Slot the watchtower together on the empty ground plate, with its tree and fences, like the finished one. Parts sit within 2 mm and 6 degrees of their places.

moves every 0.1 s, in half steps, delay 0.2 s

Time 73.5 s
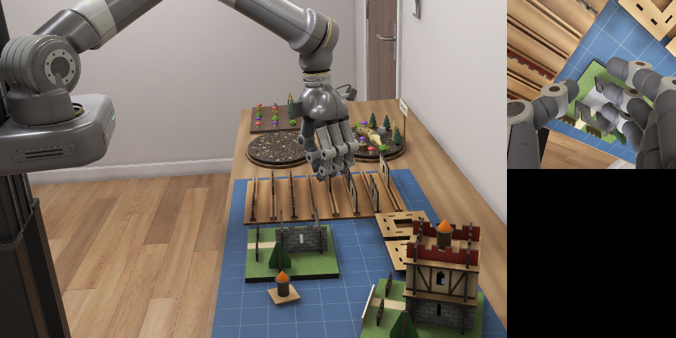C522 R531621539504600494555493417027t500473676i530525678m500524678r470524678e453517596

R526504574502466499500e491504510
R526506574502466499500e492504508
R524506575500466500500e496506506
R526508574500466500500e498508505
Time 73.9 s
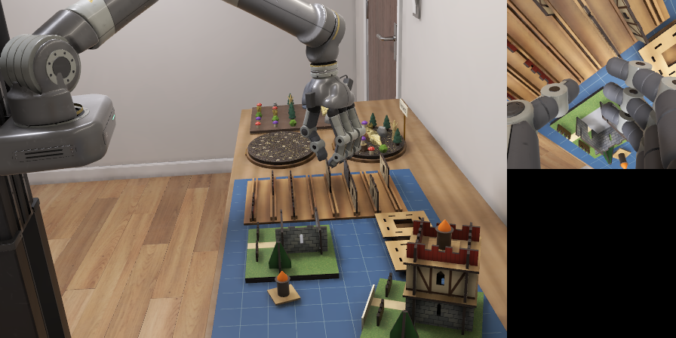C522 R537621556505600496575493434027t500473676i530525678m500524678r470525678e450517599

R526512574502464499500e502512505
R526514574502464499500
R525516572500466500500
R525522572500466500500
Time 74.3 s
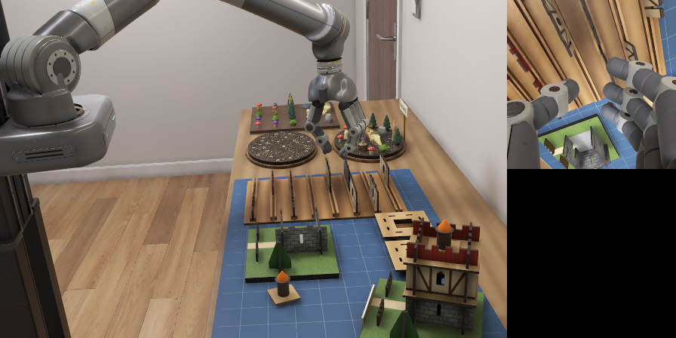C522 R543623573506600497590494457027t500473676i530525678m500524678r470525678e450519600

R524526568502466499500
R519530557502472499500
R515530544502476499500
R509528526501482497500
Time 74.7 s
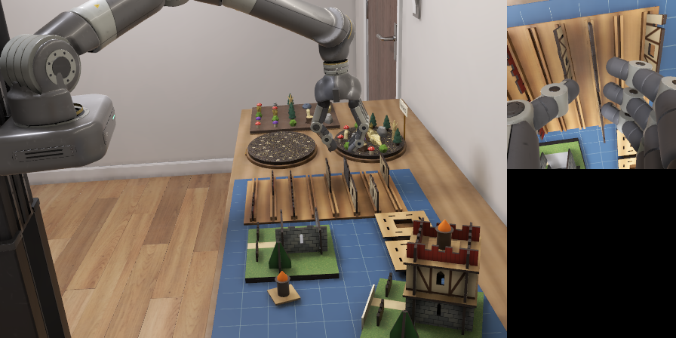C522 R548628589506600499598494483027t500473676i530525678m500524678r470525678e452524600

R503524512499488498500
R502514504500494500500
R500508500
hold
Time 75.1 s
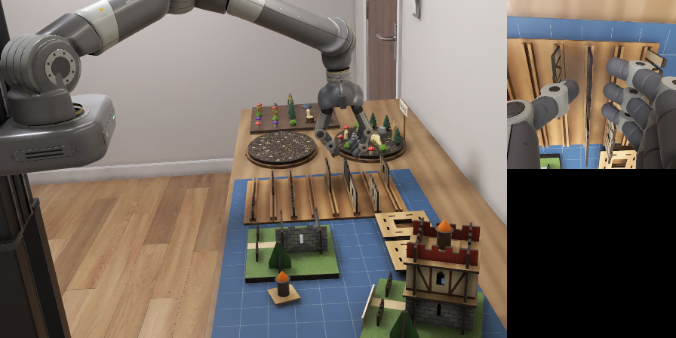C522 R550634596506600499600493497027t500473676i530525678m500524678r470525678e454528600

R500502500
hold
hold
R500510500t500505500i500496500m500497500r500496500e498512505
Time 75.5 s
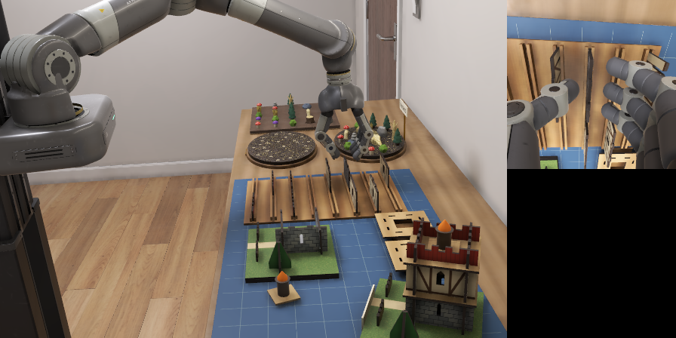C522 R550635596506600500600494498027t500473676i530525678m500524678r470525678e455529600

R500522500t500506500i500495500m500496500
R501528502i500495500r500496500
R502524499t500506500i500495500m500496500r500495500
R499516498t500506500i500495500m500496500
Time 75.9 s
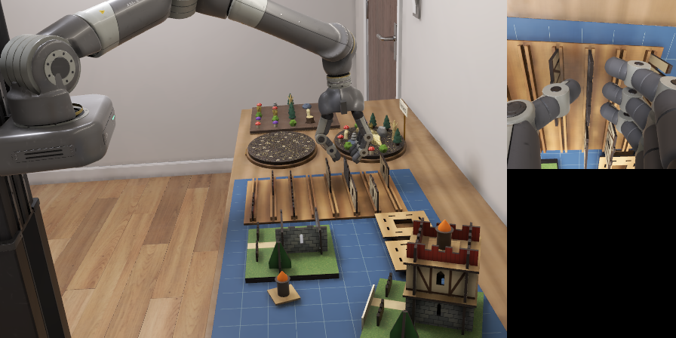C522 R550637596506600500600494498024t500475676i530523678m500523678r470523678e455531601

R500510500t500506500i500495500m500496500r500495500
Rt500506500i500495500m500496500r500495500
Rt500506500i500495500m500496500r500495500
Rt500506500i500495500m500496500r500495500
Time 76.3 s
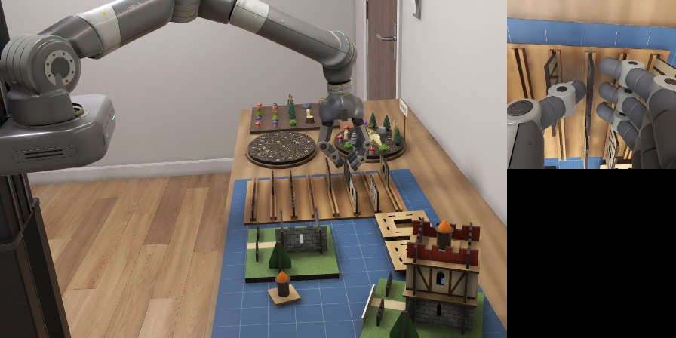C522 R551642596506600500600494498012t500483676i530517678m500518678r470517678e456533601

Rt500506500i500494500m500496500r500495500
Rt500501499i500499499m500496500r500495500
Rt500500499m500496500r500500499
Ri500500499m500499500r500501499
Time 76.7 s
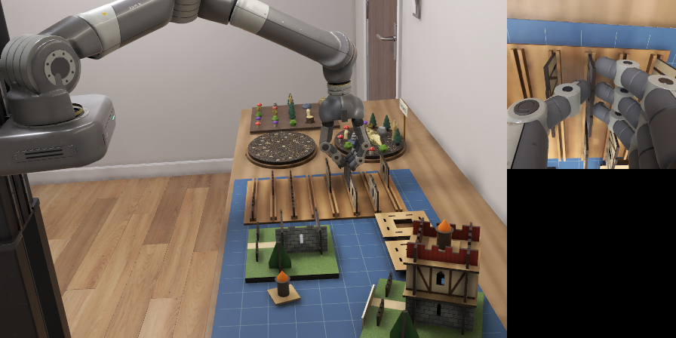C522 R551642596506600500600494498002t500488677i530512679m500513678r470513678e456533601

R500498500t500511496i500494498m500498499r500496498
R500482500500498500500t500519492i500489497m500494497r500491497
R499464498500494500500t500524488i500487495m500490495r500487495
R496448495500484500500t500522489i500487495
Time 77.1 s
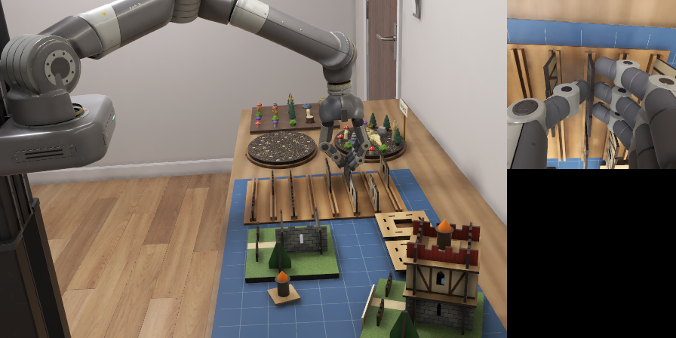C522 R551642596506600500600494498001t500487676i530512678m500512678r470512678e456533601

R493438490500474500500i500487495
R484438474500468500500m500490496e484440488
R477442458500464500500e482436484
R470452448500464500500
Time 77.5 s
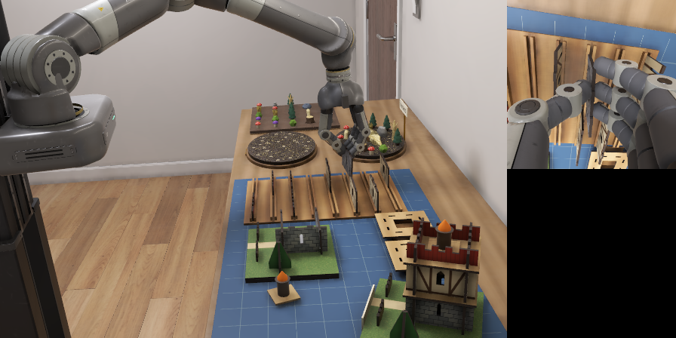C522 R550631595507600501599493509000t500490676i530511678m500511677r470511678e454525599

R464460439500464500500
R463470435500464500500
R462476434500464500500
R461480432498464501500
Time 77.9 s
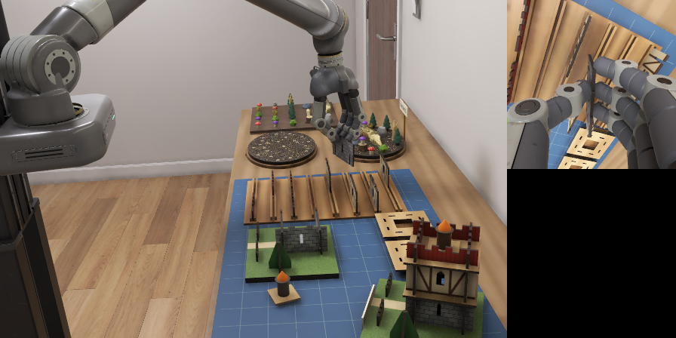C522 R544620584507600503593492537000t500490676i530511678m500511677r470511678e450509594

R461484432499464503500e492454462
R461488432499464503500e493458459
R461490432500464500500e493458455
R459492433500466500500
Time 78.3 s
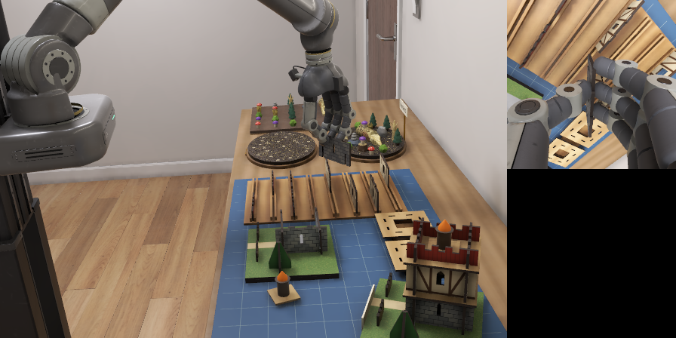C522 R536616571507600505581492558000t500490676i530511678m500511677r470511678e448496585

R459496431500464500500
R460500430500464500500
R460502430499464503500
R460506430499464503500
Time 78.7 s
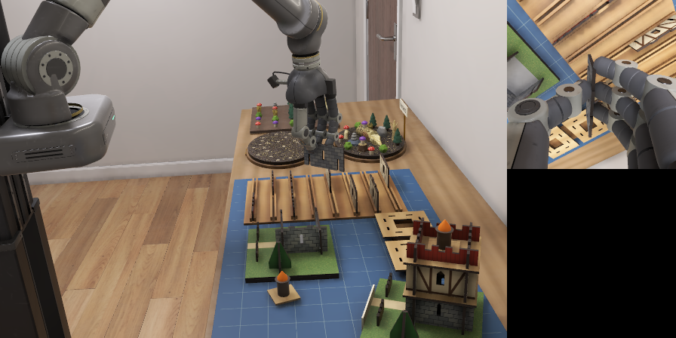C522 R526614554506600507559491580000t500490676i530511678m500511677r470511678e447487574

R460510430500464500500e503482453
R461514432500466500500e505486456
R461518436500466500500e509490457
R470524446500468500500
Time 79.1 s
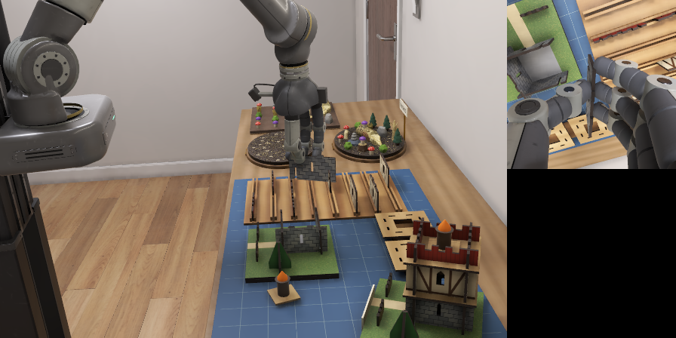C522 R518616538503600508534491594000t500490676i530511678m500511677r470511678e447481562

R475530458500474500500t500520490i500486494r500487495
R485528476500482500500
R493522488500488500500
R498516496498494501500
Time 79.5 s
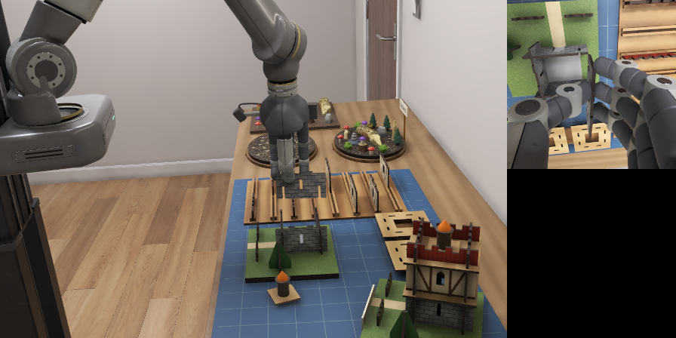C522 R511620527502600509513491599000t500490676i530511678m500511677r470511678e450480553

R502510499
R501504502500500500500
R500500500
hold
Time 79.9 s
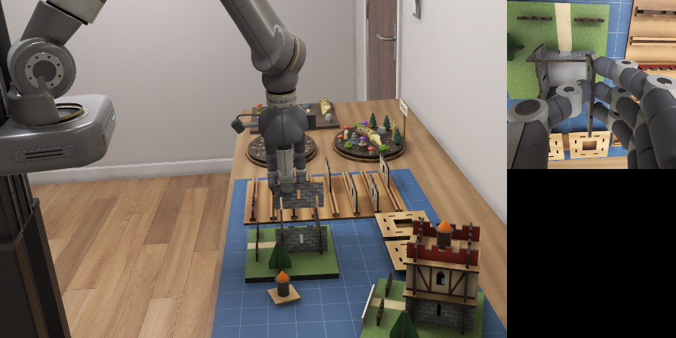C522 R510625525501600509505491599000t500490676i530511678m500511677r470511678e453482551

hold
R498504496502498499500
R496508495504496498500
R498512495504496498500
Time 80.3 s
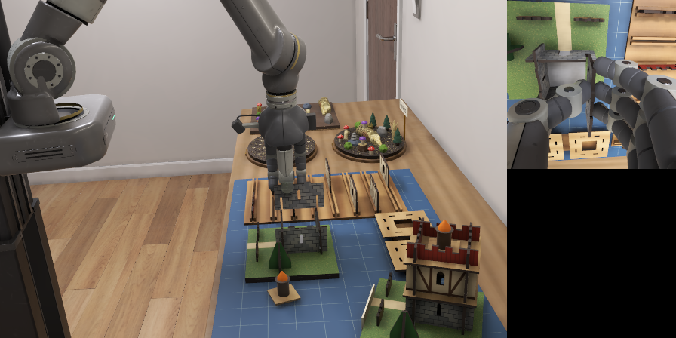C522 R510625525501600509505491599000t500490676i530511678m500511677r470511678e453482551

R499516498
R501520502501500502500
R501522502
R500522500
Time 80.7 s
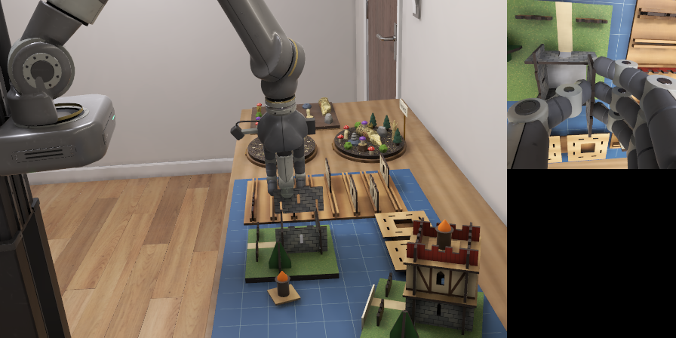C522 R509628524501599511503489599000t500490676i530511678m500511677r470511678e454483549

R499522498
R499522498
R500522500
R500524500
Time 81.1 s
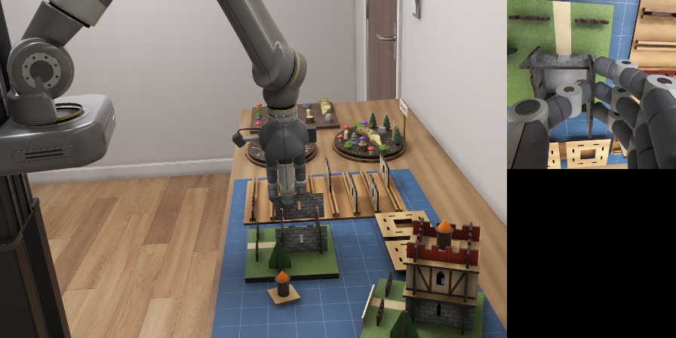C522 R509631524501599511503489599000t500490676i530511678m500511677r470511678e457485548

R500526500
R500530500e518520507
R504526498e516518506
R503522501e513514501
